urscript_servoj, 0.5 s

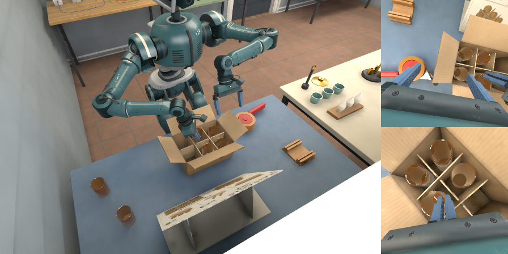R joints 67 56 -73 113 -101 70 2, 457 -178 108, 20 32 -93, 79 -61 -4, 6. L joints 96 19 -92 108 -109 85 82, 464 1 199, 42 -6 -91, -14 -99 0, 110. Torso joints 346. Base. Camera 983 -549 891, -57 36 -74, 56 83 -2
servoj([1.1623, 0.9822, -1.2707, 1.9659, -1.7629, 1.2298, 0.0320]) # right
rq_move(241) # right
servoj([1.6817, 0.3342, -1.6019, 1.8767, -1.9000, 1.4756, 1.4257]) # left
rq_move(0) # left
set_torso([0.346])
set_base([0.000, 0.000, 0.0000])

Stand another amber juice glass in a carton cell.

servoj([1.1255, 0.9797, -1.2866, 1.9522, -1.7940, 1.1914, 0.0221]) # right
rq_move(255) # right
servoj([1.6813, 0.3334, -1.6022, 1.8751, -1.9001, 1.4753, 1.4249]) # left
set_base([0.000, 0.000, 0.0002])
